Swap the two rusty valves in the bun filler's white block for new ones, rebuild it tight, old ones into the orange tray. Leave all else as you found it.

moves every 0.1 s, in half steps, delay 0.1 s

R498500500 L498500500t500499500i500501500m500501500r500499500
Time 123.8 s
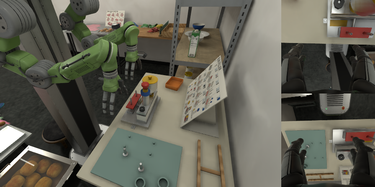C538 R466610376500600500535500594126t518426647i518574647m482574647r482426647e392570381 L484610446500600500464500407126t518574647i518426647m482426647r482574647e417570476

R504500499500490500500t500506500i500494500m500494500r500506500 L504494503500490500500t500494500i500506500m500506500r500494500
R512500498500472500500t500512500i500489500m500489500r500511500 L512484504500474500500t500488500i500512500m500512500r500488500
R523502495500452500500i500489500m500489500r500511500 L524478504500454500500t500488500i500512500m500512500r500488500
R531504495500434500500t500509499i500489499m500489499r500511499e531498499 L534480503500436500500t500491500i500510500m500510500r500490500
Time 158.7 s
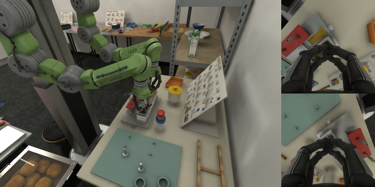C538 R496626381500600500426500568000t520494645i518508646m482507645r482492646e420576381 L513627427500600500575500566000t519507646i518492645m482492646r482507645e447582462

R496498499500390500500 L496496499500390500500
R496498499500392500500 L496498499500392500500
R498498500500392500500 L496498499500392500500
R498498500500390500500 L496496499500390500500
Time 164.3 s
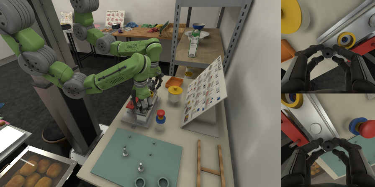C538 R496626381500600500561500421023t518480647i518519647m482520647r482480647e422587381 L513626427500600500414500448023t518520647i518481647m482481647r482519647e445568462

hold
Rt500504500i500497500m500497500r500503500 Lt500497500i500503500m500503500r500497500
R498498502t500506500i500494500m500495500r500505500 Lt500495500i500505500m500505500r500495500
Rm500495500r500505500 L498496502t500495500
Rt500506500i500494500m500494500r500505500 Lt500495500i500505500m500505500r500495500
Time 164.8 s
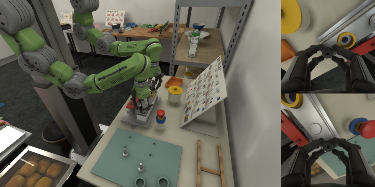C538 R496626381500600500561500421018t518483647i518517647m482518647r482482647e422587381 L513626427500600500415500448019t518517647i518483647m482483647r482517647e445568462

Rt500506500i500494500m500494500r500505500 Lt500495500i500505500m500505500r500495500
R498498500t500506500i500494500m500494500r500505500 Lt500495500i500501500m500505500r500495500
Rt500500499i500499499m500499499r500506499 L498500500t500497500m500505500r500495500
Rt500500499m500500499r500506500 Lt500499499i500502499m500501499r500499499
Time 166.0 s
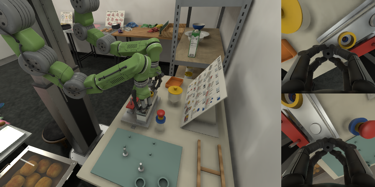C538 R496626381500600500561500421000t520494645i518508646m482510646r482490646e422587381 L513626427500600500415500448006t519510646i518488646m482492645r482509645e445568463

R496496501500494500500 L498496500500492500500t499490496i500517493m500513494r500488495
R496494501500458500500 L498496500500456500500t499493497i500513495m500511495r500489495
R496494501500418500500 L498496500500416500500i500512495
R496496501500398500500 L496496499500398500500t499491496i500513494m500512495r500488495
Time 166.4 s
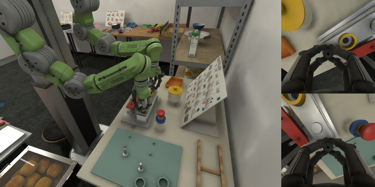C538 R496626381500600500576500435000t520495645i518508646m482508645r482492646e422586381 L513626427500600500428500430002t519508646i518490646m482493645r482508645e445569462

R498496502500394500500 L498496500500394498500t499490496i500516493m500514494r500486494
R496494501502394500500 L498496500500394498500t499489494i500518491m500516492r500484492
R496494501502394500500 L498496500500394500500t499488494i500519491m500517491r500483491
R498496502500394500500 L498496500500394500500
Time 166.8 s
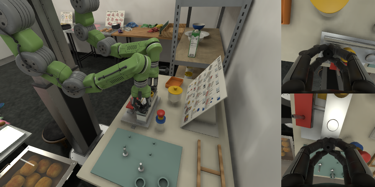C538 R496626381500600500600500498000t520495645i518508646m482508645r482492646e422585381 L513626427500600500489500401002t519508646i518490646m482493645r482507645e445572462

R496496501500396500500 L498496500500396500500
R496496501500396500500 L498496500500396500500
R496496501500396500500 L498496500500394500500
R496496501500396500500 L498496500500394500500
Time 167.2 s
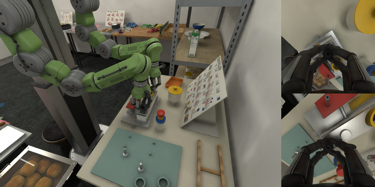C538 R496626381500600500573500569000t520495645i518508646m482507645r482492646e421583381 L513626427500600500563500423000t519507645i518491646m482493645r482507645e445575462

R496496501500396500500 L498496500500394500500
R496496501500394500500 L498496502500394500500
R496496501500394500500 L498496502500394500500
R496496499500396500500 L498496502502396500500
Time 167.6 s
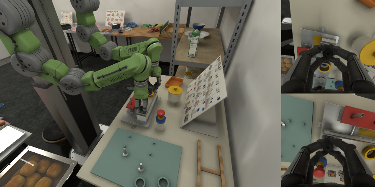C538 R496626381500600500503500600000t520495645i518508646m482507645r482492646e421581381 L513626427500600499600500491000t519507645i518491646m482493645r482507645e446579462

R496496499500396500500 L498496502502396500500
R496496499500396500500 L498496502500394500500
R496496499500396500500 L496496501500394500500
R496496499500396498500 L496496501500394500500
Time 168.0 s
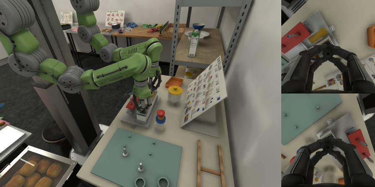C538 R496626381500600500432500573000t520495645i518508646m482507645r482492646e420578381 L514626427500600500576500565000t519507645i518491646m482493645r482507645e446582462

R496496499500396498500 L496496499500394500500
R496496499500396500500 L496496499500396500500
R498496500500396500500 L496496501500396500500
R498496500500396500500 L496496501500394500500
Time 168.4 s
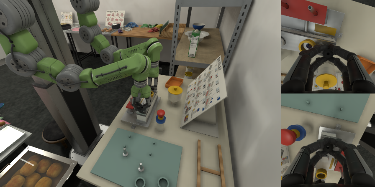C538 R496626381500600500400500504000t520496645i518507646m482507645r482492646e419576381 L514626427500600500507500600000t519507645i518491646m482493645r482507645e447584461

R498496502500396500500 L496498499500394500500
R498496502500396500500 L496498499500394500500
R498496502502398500500 L496496499500394500500
R498496502502398500500 L496498499500396500500
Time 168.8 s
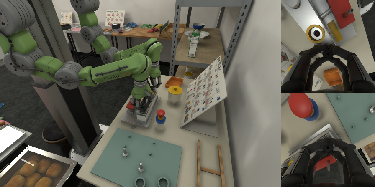C538 R496626381500600499427499432000t520496645i518507646m482507645r482492646e419573381 L514626427500600500434500575000t519507645i518491646m482493645r482507645e448587461

R496496501500396498500 L496498499498396500500
R496496501500396498500 L496496499498394500500
R498496502500404500500 L496498499500402500500
R498496502500440500500 L496498499500440500500
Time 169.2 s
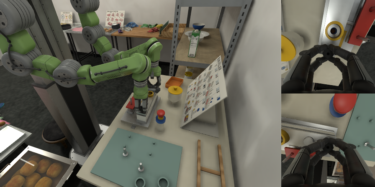C538 R496626381500600500504500400000t520496645i518507646m482507645r482492646e419569381 L514626427500600500400500496000t519507645i518491645m482493645r482507645e448589460

R496496501500478500500 L496496499500478500500
hold
hold
Rt499509496i500482491m500484492r500517492 Li500517492m500516492r500484492
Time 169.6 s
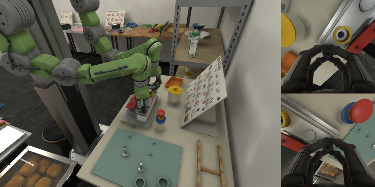C538 R496626381500600499522499402000t520496645i518507646m482507645r482492646e419569381 L513626427500600500403500478000t519507645i518491646m482493645r482507645e449590460

R496494501502504500500t499501498i500491494m500492495r500508495 L496494499500504500500t499496497i500509495m500508495r500492496
R496490501502514500500t499487501i500507499m500508500r500493499 L496490499500514500500t499510500i500494499m500492500r500508500
R496484501500528500500t499478502i500518501m500519502r500482501 L498484500500528500500t499519501i500483501m500481501r500519502
R493478503500558500500t499477502i500521501m500520501r500480501 L498480502500558500500t499520502i500482501m500479502r500521502
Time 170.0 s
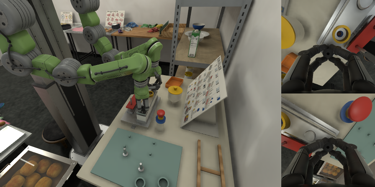C538 R496625381500600500512500401011t519486646i518513645m482514646r482487645e419569381 L514625427500600500401500488013t519515645i518486645m482488645r482513645e449589460

R490484502500588500500t499484501i500519501m500519501r500481501 L497486506500584500500t500515501i500483501m500480501r500519501
R491496503500600500500t499495500i500508500m500508500r500492500 L501494506500596500500t500505500i500493500m500492500r500508500
R495500505498600500500i500502500m500502500r500498500 L505498505500596500500i500498500m500498500r500501500
R499500508500600502500i500498500m500498500r500502500 L508500503500596500500m500502500
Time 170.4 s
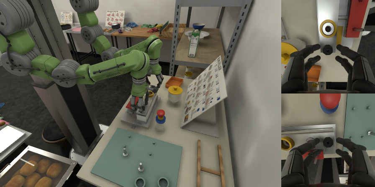C538 R495623382500600500453500412042t518471647i518529647m482530647r482470646e418570381 L514623428500600500411500545042t519529646i518471646m482471646r482530647e449587461

R498500510500602500500t500501500 L508498501500596500500t500499500
R501498508500602500500 L506498499500598500500i500501500
R503498509500600500500 L507498497500598500500
R505498507500600500500 L505498493500596498500
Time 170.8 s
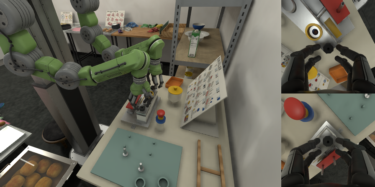C538 R495623384500600500405500468039t518472647i518527646m482528647r482472646e419574382 L516623428500600500464500593040t519528646i518472646m482472646r482528647e450584460

R509498507500596500500 L506500489500592500500
R509502507500574500500 L505502491500572500500
R505504505500548500500 L505502493500548500500
R502508502500524500500 L501508496500524500500
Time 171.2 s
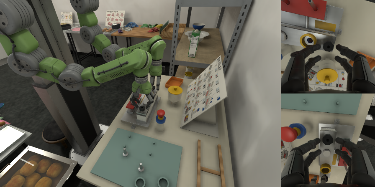C538 R497623385500600500405500530039t518472647i518527646m482528647r482472646e421576382 L518624426500600500523500597039t519528646i518472646m482472646r482528647e451582459

R498510502 L498508500
R498508502 L496508501
R498506500 L496506501
L498502500
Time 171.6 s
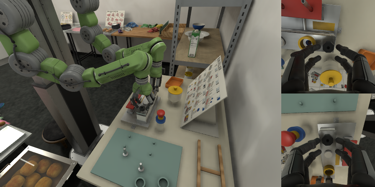C538 R498625386500600500407500536039t518472647i518527646m482528647r482472646e422577382 L518626426500600500530500596039t519528646i518472646m482472646r482528647e451582459

Le493472503
hold
Le493470505
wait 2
Rt500503500i500497500m500497500r500502500 Lt500498500i500502500m500502500r500497500
Rt500508500i500492500m500492500r500508500 Lt500492500i500508500m500508500r500491500
Rt500512500i500488500m500488500r500511500 Lt500489500i500511500m500511500r500488500
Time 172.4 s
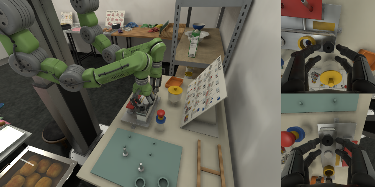C538 R498626386500600500407500536038t518473647i518527646m482527647r482473646e422577382 L518626426500600500529500596038t519527646i518473646m482473646r482527647e451582459

Rt500505500i500496500m500495500r500505500 Lt500497500i500502500m500502500r500498499
Rt500503498i500496498m500496498r500503498 Lt500497499i500505499m500505499r500495498
Rt500506497i500490496m500493497r500507497 Lt500493497i500511496m500509496r500491496
Rt500510496i500485494m500488495r500512495 Lt500489496i500516494m500514495r500485495
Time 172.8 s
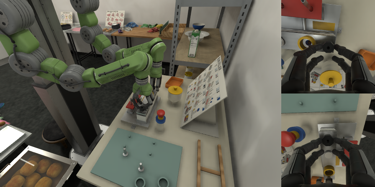C538 R498626386500600500407500536027t518478647i518521647m482519646r482481646e422577382 L518626426500600500529500596028t519522647i518478647m482480646r482520646e451582459

hold
Rt500513496i500484495m500491497r500509497 Lt500488496i500517494m500509497r500491497
Rr500505499 Lt500487496m500505499
Rt500513496
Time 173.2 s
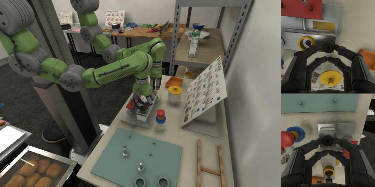C538 R498626386500600500407500536025t518479646i518520646m482507642r482492641e422577382 L518626426500600500529500596025t519521646i518480646m482492642r482506642e451582459

R496498501500494500500 L498498502498494500500
R490498502500460500500 L499498506498460500500
R486498502500424500500 L498498512500424500500
R482498499500406500500 L496498514500408500500
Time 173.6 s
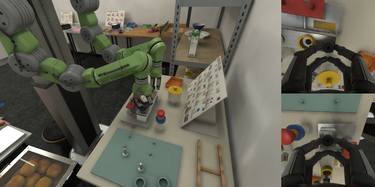C538 R497626386500600500403500523025t518479647i518520646m482507642r482493642e421577382 L518626426500600499517501599024t518520646i518480646m482493642r482506642e451583460

R482498497500402500500 L494498513500406500500
R483498495500404500500 L492498513500406500500
R483498493500404500500 L490498513500406500500
R485498490500402500500 L488498510500404500500
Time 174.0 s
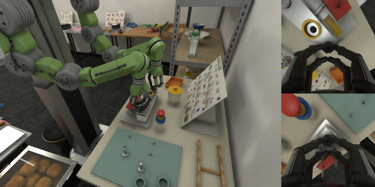C538 R494626385500600500411500454024t518479647i518520646m482507642r482493642e418575382 L517626429500600499450500587024t518520646i518480646m482493642r482506642e450585461

R488498488500404500500 L487498508500404500500
R490498486500404500500 L485498508500404500500
R492498487500402500500 L483498505500406500500
R494498485500402500500 L484498502500406502500
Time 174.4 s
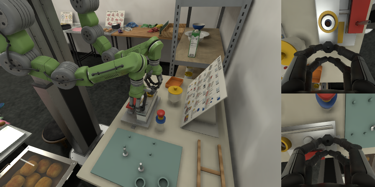C538 R492626383500600500464500407024t519479647i518520646m482507642r482493642e415573381 L515626431500600500405501532024t518520646i518480646m482493642r482506642e448588462

R498496486500410500500 L484498500500412502500
R497488491500444500500 L490488498500446500500
R496476497 L496478499500482500500
R498470500 L498474500
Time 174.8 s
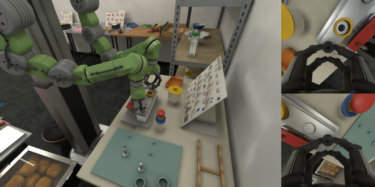C538 R492625380500600500524500403024t518480647i518520646m482507642r482493642e415570381 L512625431500600499404500474024t519520646i518480646m482493642r482506642e447590462

R498470498500506500500 L498472502500502500500
R500478488500524500500 L499470506500516500500
R499490478500546500500 L502472512500532500500
R499502467500566500500 L505482521502550500500
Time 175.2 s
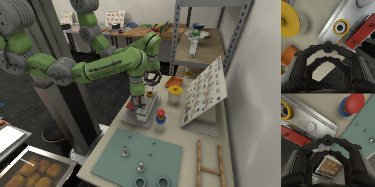C538 R491619379500600500518500402024t518480647i518520646m482507642r482493642e415568380 L512619432500600499403500477024t519520646i518480646m482493642r482506642e447585462

R498514461500582500500 L508498528502566500500
R499526455500594500500 L511512534500580500500
R499534453498600500500 L512522538500590500500
R499538451498602500500 L512530540500594500500
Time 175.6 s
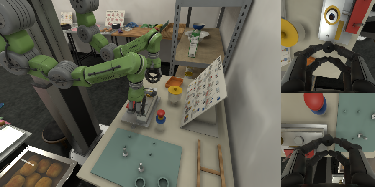C538 R492622371500600501460500408024t518480647i518520646m482507642r482493642e416571378 L514618438500600500403500524024t519520646i518480646m482493642r482506642e447582464

R499540451498602500500 L512536540500594498500
R497546453498602500500 L512542540500596498500
R497550453498600498500 L512546538500596500500
R499554453498596498500 L512552538500594500500
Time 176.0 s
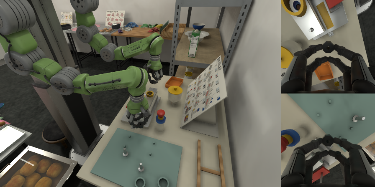C538 R492631360499600500407499462024t518480647i518520646m482507642r482493642e417577375 L518626446500600500443500582024t519520646i518480646m482493642r482506642e446583467

R498554457500588500500 L512556538500592498500
R499554469500568500500 L511564536500586498500
R497550479498548498500 L509566532500576498500
R498538490498526498500 L505560523500554498500
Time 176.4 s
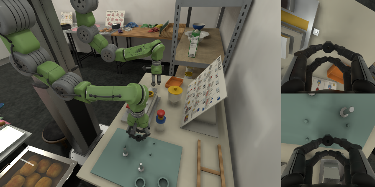C538 R492645351499600501404499529024t518480647i518520646m482507642r482493642e418583372 L521641455499600500515500599024t519520646i518480646m482493642r482506642e446585469

R497526495 L502550512500532498500
R496514501 L499538506
Ri500483494 L498524502
L496512499500500498500
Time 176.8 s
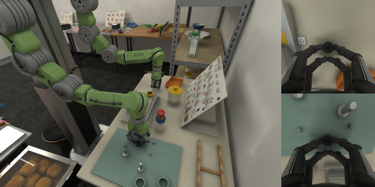C538 R492650350500600500407500536024t518480647i518520646m482507642r482493642e418584372 L522651458500600500536500593024t519520646i518480646m482493642r482506642e446587470

hold
hold
Le506468499
hold
hold
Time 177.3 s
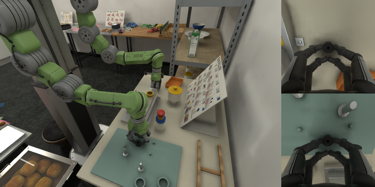C538 R492650350500600500407500536027t518478647i518521647m482507642r482492642e418584372 L522652458500600500536500593027t519521647i518478647m482492643r482507642e445587470

Rt500509497i500487496r500501500 Lt500491497i500513496m500502499r500498499
Rt500503499i500496499m500499500 Lt500497499i500505499m500501500r500499500
Rt500499500i500501500m500501500r500499500 Lt500501500i500499500m500499500r500501500
Rt500499500i500501500m500502500r500499500 Lt500501500i500499500r500501500
Rt500498500i500502500m500502500r500498500 Lt500502500i500498500m500498500r500502500
Rt500498500i500502500m500503500r500497500 Lt500502500i500498500m500497500r500503500
Rt500495500i500505500m500508502r500491502 Lt500506500i500494500m500491501r500509501
Ri500504500m500513503r500487503 Lt500508500i500491500m500483503r500517503
Rt500498500m500513504r500487504 Lt500506500i500494500m500483503r500517504
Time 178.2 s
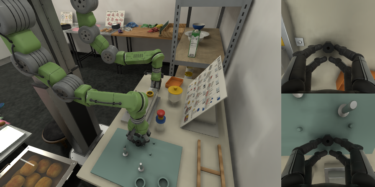C538 R492650350500600500407500536032t518476647i518523647m482510642r482489642e418584372 L522653458500600500536500593032t519524647i518476647m482489643r482510642e445587470

Ri500501500m500510503r500490503 Lm500487503r500514503
Rm500506502 Lm500493502r500508502
Rm500504501r500497501 Lm500496501
Rr500498500 Lr500502500
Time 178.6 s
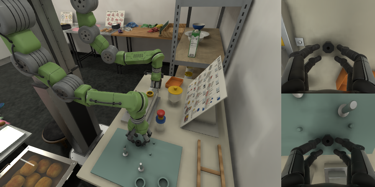C538 R492650350500600500407500536037t518473647i518526647m482523646r482476646e417584372 L522652458500600500536500593044t519530647i518470647m482472646r482527646e445587470

hold
R498496500 L500496502r500501500
R498480500 L500480502
R498462498500506500500 L498462500500502500500
R492452489500528500500 L497444493500506500500
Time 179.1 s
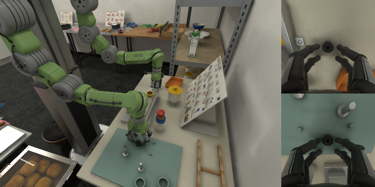C538 R492649350500600500407500536037t518473647i518526647m482526647r482474646e417584372 L522651458500600500536500593044t519530647i518470647m482471647r482529646e445587470

R485450479500552500500 L494432487500512500500
R478456470500574500500 L488420472500530500500
R475462464500588502500 L483412453500548502500
R475470462502596502500 L478416434500566502500
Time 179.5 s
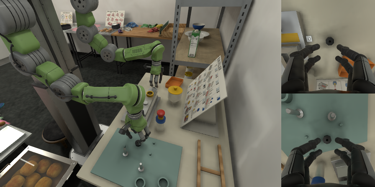C538 R488638345501600500431501573037t518473647i518526647m482526647r482474646e415582371 L520634453501600500551500586044t519530647i518470647m482470647r482530646e445582468

R475474462500598500500 L476426419502580502500
R474480462500598500500 L473442411502590500500
R473484464500594502500 L470456408500594502500
R477490468500584502500 L469470410500594502500
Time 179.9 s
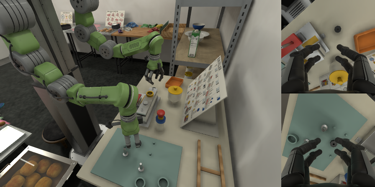C538 R484633337501600500489500599037t518473647i518526647m482526647r482474646e414583369 L516621438501600500587499550044t519530647i518470647m482470647r482530646e445577465

R480496473500572500500 L471486413498590502500
R487502480500554500500 L474506421498582500500
R490508488500534500500 L478522434498568500500
R495506495500516500500 L486532459498544500500
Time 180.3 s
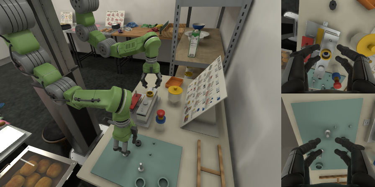C538 R479632331500600500545500590037t518473647i518526647m482526647r482474646e413584367 L509619418500600501598500478044t519530647i518470647m482470647r482530646e446573458

L493536483498520500500
L497534495498506500500
L498526502
L497514504
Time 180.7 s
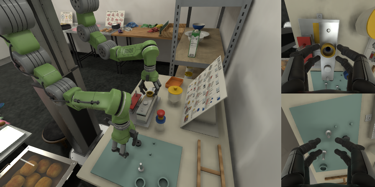C538 R479633330500600500548500588037t518473647i518526647m482526647r482474646e413585367 L508625413500600500593500464044t519530647i518470647m482470647r482530646e446575457

hold
hold
hold
R498498502500502500500 Lt500494500i500506500m500506500r500495500
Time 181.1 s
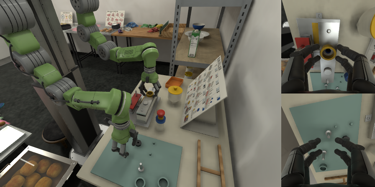C538 R479633330500600500548500588037t518473647i518526647m482526647r482474646e413585367 L508627413500600500593500464044t519530647i518470647m482470647r482530646e445576458

Lt500489500i500511500m500511500r500489500
Lt500488500i500512500m500512500r500488500
Lt500488500i500512500m500512500r500488500
Lt500494498i500509497m500509497r500491497
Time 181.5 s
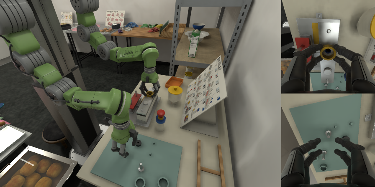C538 R479633330500600500549500587037t518473647i518526647m482526647r482474646e413585367 L508627413500600500593500464026t519520647i518479647m482479647r482521647e445576458

Lt500482491i500527487m500528486r500473487
Lt500470482i500542472m500544471r500458472
Lt499467480i500544469m500545468r500455469
Li500543471m500544470
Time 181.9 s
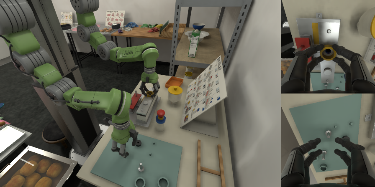C538 R479633330500600500549500587037t518473647i518526647m482526647r482474646e413585367 L508628413500600500593500464019t520517645i518482645m482482645r482519646e445576458

Lt498470483r500456471
Lt498471483
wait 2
L500492502
L500486500
L500474500
